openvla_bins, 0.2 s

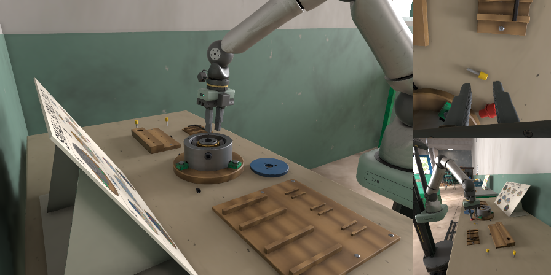R 21 -32 911, -8 94 33, 78 -14 61, 27. Camera 348, -2 -94 -35

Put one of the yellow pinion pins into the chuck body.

128 128 129 120 200 155 62
